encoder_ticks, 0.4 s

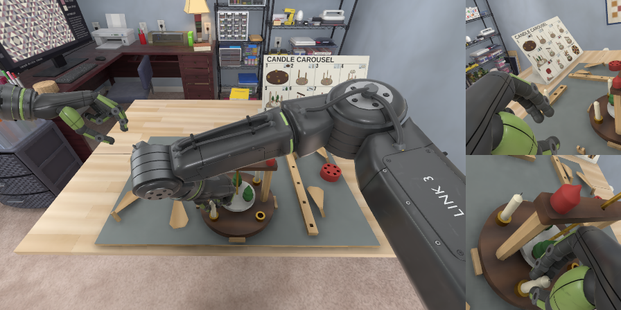R joints 103 -5 -100 100 82 -108 147, 385 53 91, -2 1 -100, 71 -71 -2, 7, tips 15 34 124, 24 54 125, 6 57 125, -10 43 56, -22 42 51. L joints 80 75 -64 96 134 -59 -22, 473 267 238, -2 -56 -83, -71 59 -38, 23, tips 15 -28 124, 24 -66 125, 6 -66 125, -10 -40 66, -22 -39 59. Torso joints 425. Base. Head 0 42. Camera 106 4 501, 74 0 -67, 0 -100 0
3220,1993,915,3191,2984,822,3721,7,15,34,124,24,54,125,6,57,125,-10,43,56,-22,42,51,2956,2899,1321,3135,3574,1373,1794,23,15,-28,124,24,-66,125,6,-66,125,-10,-40,66,-22,-39,59,425,0,0,2048,2049,2524

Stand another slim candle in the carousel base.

3219,1993,914,3191,2984,822,3721,25,14,27,124,24,67,125,6,67,125,-10,40,60,-22,41,54,2957,2899,1321,3135,3574,1373,1794,24,15,-28,124,24,-66,125,6,-66,125,-10,-40,65,-22,-39,59,425,0,0,2048,2049,2524
